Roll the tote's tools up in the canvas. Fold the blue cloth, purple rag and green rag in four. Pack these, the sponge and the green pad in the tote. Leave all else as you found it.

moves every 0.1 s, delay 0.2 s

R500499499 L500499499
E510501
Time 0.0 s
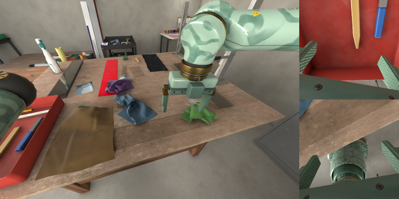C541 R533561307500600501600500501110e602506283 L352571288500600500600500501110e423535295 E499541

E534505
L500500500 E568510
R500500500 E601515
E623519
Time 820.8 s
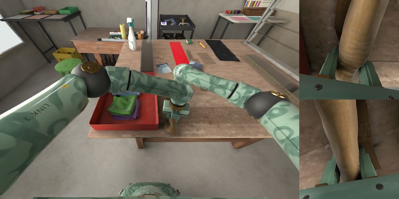C550 R543621344500600500402500520028e595561294 L535621315500600500598500480034e468542300 E500550

hold
hold
hold
hold
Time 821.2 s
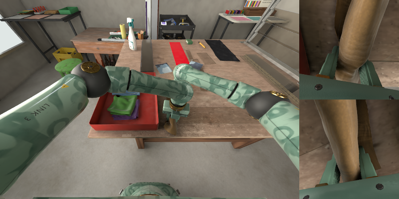C550 R543621344500600500402500520028e595561294 L535621315500600500598500480034e468542300 E500550

hold
hold
hold
hold
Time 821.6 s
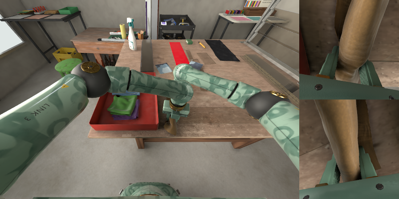C550 R543621344500600500402500520028e595561294 L535621315500600500598500480034e468542300 E500550

hold
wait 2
L500499500500500500497
L500499500500500500497
hold
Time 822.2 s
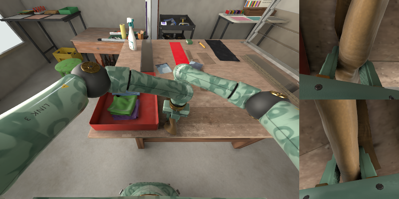C550 R543621344500600500402500520028e595561294 L535621315500600500598500480034e468542300 E500550

L499500500
hold
hold
L500500500500499500493
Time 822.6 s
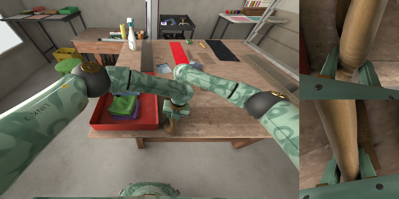C550 R543621344500600500402500520027e595561294 L535621315500600500598500480032e468542300 E500550

hold
L499501500
hold
hold
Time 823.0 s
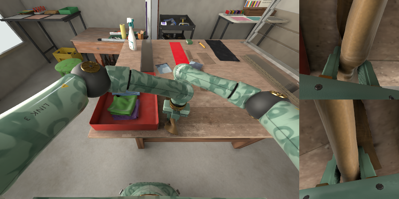C550 R543621344500600500402500520027e595561294 L535621315500600500598500480029e468541300 E500550

R500501500500500500492 L500500500500500500504
hold
hold
R501501499
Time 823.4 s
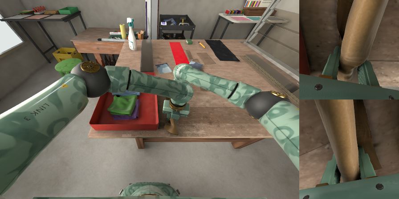C550 R543621344500600500402500520026e595561294 L535621315500600500598500480029e468542300 E500550

hold
hold
R500500500500499499506 L500501500500500500490
hold
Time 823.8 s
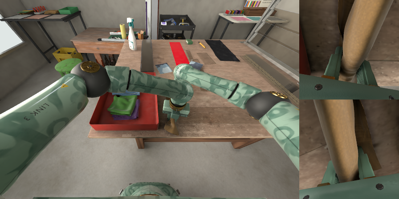C550 R543621344499600500402500520024e595562294 L535621315500600500598500480024e468541300 E500550

L499502500500500500503
hold
L499501499
hold
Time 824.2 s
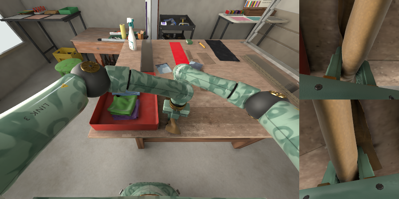C550 R543621344500600500402501520024e594561294 L535621315500600501598500480024e468541301 E500550

L500501499
hold
R500500500500500500500 L500500499
hold
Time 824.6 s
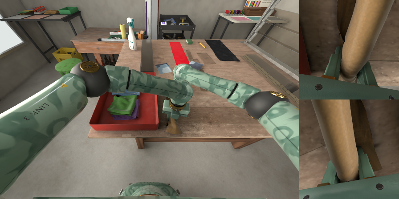C550 R543621344500600500402501520024e595561294 L535621315501600501598500480025e468541300 E500550

L499500500
L499500500
hold
hold
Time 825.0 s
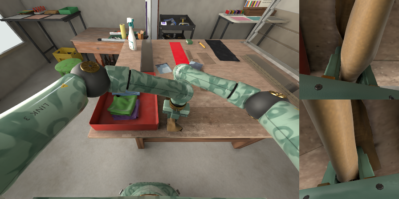C550 R543621344500600500402501520024e594561294 L535620315500600500598500480024e468541300 E500550

R500500499
hold
hold
hold
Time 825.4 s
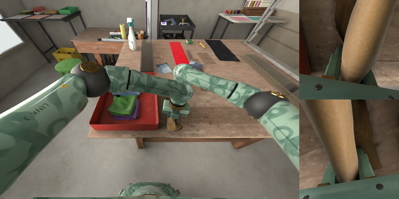C550 R543621344500600500402501520024e595561294 L534621315500600500598500480024e468541300 E500550

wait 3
L500499500500500500497
L500499500500500500505
L500500500500500500508
L499500500500500500490
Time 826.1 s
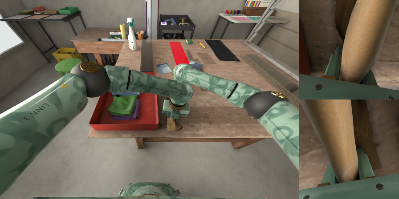C550 R543621344500600500402500520024e595561294 L534621315500600500598500480022e468541300 E500550

L500500499
hold
hold
hold
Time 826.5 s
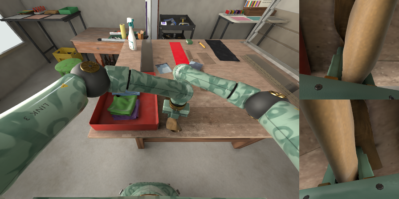C550 R543621344500600499402501520022e595561294 L535621315500600500598500479019e468541300 E500550

hold
hold
hold
hold
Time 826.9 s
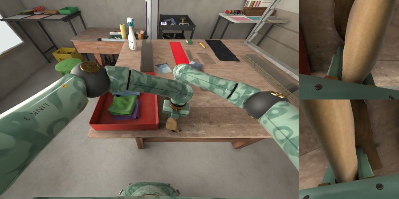C550 R543621344500600499402500520022e595561294 L535621315500600500598500479019e468541300 E500550

L499500499
hold
L499499500
L499499500
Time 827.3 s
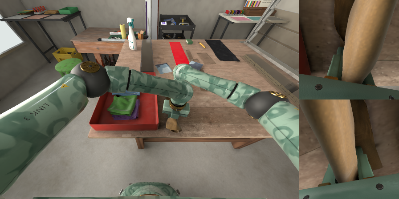C550 R543621344500600499402500520022e595561294 L534621315500600500598500479019e468542300 E500550

hold
hold
hold
R500499499500500500504
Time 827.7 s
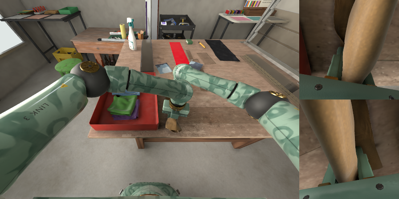C550 R543621344500600499402500520022e594561294 L534621315501600500598500479019e468541300 E500550

hold
hold
R501500500
hold
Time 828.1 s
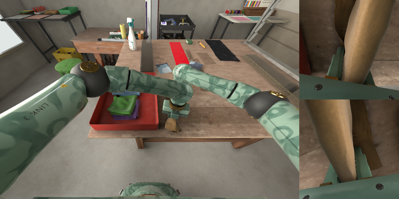C550 R543621344500600499402500520019e594561294 L534621315501600500598499479019e468541301 E500550

hold
R501498499 L499498499
R501496499 L499496499
R501493500 L499493500
R501491500 L499491500
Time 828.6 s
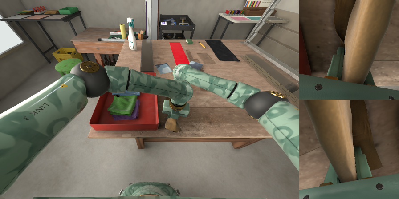C550 R543621344500600499402500520019e594561294 L534620315501600500598500479019e468541300 E500550

R501490500 L499490500
R501489499 L499490499
R501489499 L499490499
R500490500 L499490499
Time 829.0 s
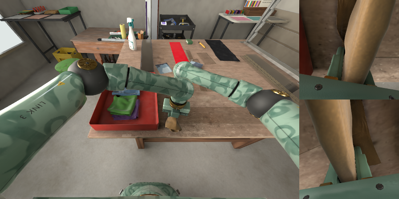C550 R543618344500600499402500520019e595560294 L534617315501600500598499479019e467539301 E500550

R500491500 L499491500
R501493500 L499494500
hold
L499498499
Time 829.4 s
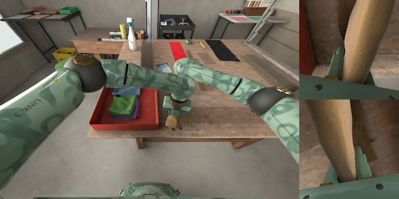C550 R543614344500600499402500520019e595558295 L534614315501600500598499479019e467537301 E500550

hold
hold
hold
hold
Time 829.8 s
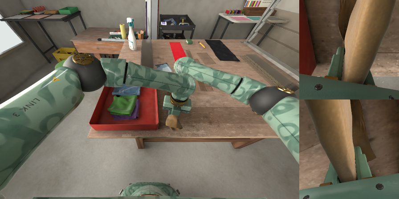C550 R543613344500600499402500520019e596557295 L534613315501600500598499479019e467537301 E500550

R500496500 L499497500
R500492500 L500493500500498500500
R500488501501498500500 L500488500
R500485501 L500485500500497500500
R500484501500498500500 L500484501
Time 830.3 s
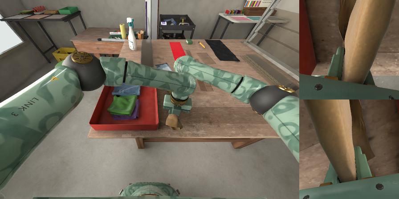C550 R543612344500600500402500520019e596557295 L535611315501600500598499479019e466536301 E500550

R500483501 L500484501500497501500
R500484502 L500484502
R499484503500498500500 L499484502500497500500
R497485504500496499500 L499485503500496500500
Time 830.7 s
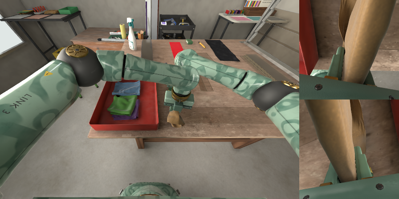C550 R543606345500600500402500518019e596553296 L535605316501600500598499481019e466532301 E500550

R496485505500495499500 L499486504500494500500
R495486506500495500500 L499487504500493501500
R495486506500495500500 L499486505500493501500
R494486506500494500500 L499486505500493500500
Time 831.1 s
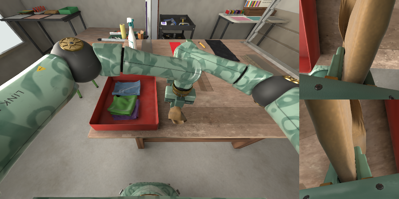C550 R541600347501600499401501513019e594550297 L535600317501600500599499486019e466529301 E500550

R494486507501494500500 L498487506500493500500
R494487507501494500500 L498487506500494500500
R495487507500495500500 L498488505500494501500
R496489506500496500500 L499490504500494500500
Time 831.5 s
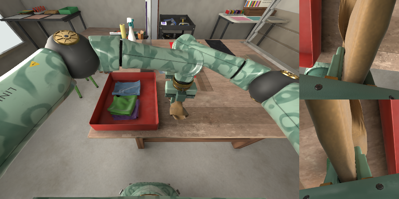C550 R539595350500600500400501505019e590547299 L535595320501600500600499494019e466526300 E500550

R497491504501496500500 L499492503500495500500
R499495502 L499495501
hold
hold
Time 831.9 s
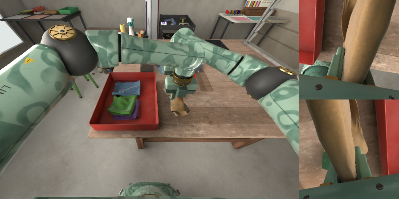C550 R537591352500600500400500499019e587545300 L534591322501600500600499499019e466523300 E500550

hold
hold
B500501500
B500503500
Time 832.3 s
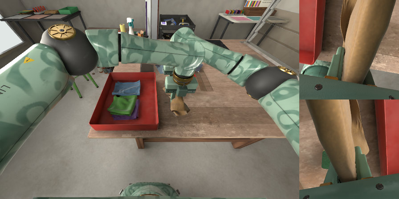C550 R537591352500600500400500499019e587545300 L534591322501600500600499499019e466523300 E500550

B500504500
B500506500
B500507500
B500509500
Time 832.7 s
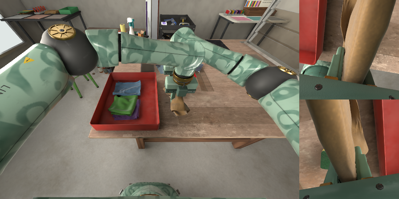C550 R537591352500600500400500499019e587545300 L534591322501600500600499499019e466523300 E500550

B500510500
B500510500
B500510500
B501511500
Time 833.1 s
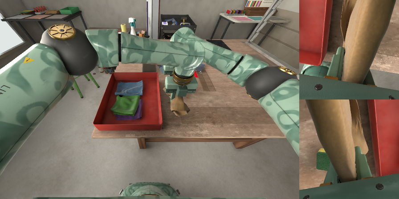C550 R537591352500600500400500499019e587545300 L535591322501600500600499499019e466523300 E500550

B501511500
B500510500
B500509500
R501498499500500500500 B500508500
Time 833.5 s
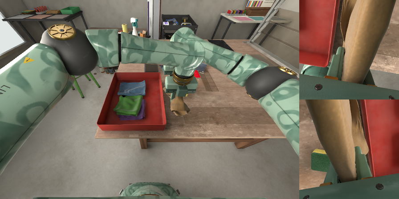C550 R537591352500600500400500499019e587545300 L535591322501600500600499499019e467523300 E500550

R501499500 B500507500
B500506500
B500504500
hold
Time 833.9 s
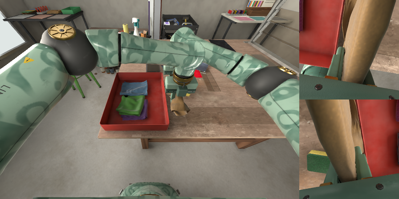C550 R537591352500600500400500499019e587545300 L534591322501600500600499499019e467523300 E500550

B500501500
B500502500
B500503500
B500504500
